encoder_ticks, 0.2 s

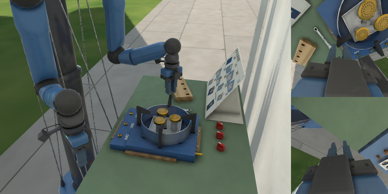R joints 23 -12 125 0 -113 -93, 328 -322 182, 0 0 -100, 94 -35 1, 24. L joints 5 -10 123 0 -113 -28, 358 241 180, 0 0 -100, -39 -92 -1, 24. Torso joints 831. Base. Camera 835 -674 768, -48 71 -52, 83 56 -1
2311,1914,3472,2047,761,991,24,2106,1932,3453,2045,762,1727,24,831,0,0,2048

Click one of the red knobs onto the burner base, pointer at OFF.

2314,1915,3471,2048,761,989,24,2103,1932,3453,2044,762,1728,24,831,0,0,2016
